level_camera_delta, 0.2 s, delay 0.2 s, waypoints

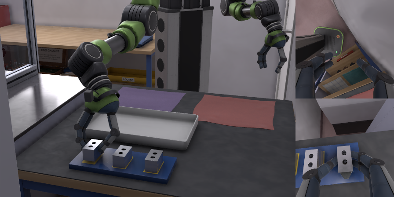R -136 449 885, -16 85 -50, -95 0 30, 24, tips 0 -21 144, 12 20 146, -12 21 146. L 508 424 1555, -7 100 0, 53 3 -85, 57, tips 0 38 146, 12 -36 146, -12 -36 146. Base. Camera 493, 0 34 94, 100 0 0

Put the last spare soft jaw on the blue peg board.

R501508500500499500486t500528488i500475489m500476490 L500500500499500501501t500500501i500500500m500500500 B500500500
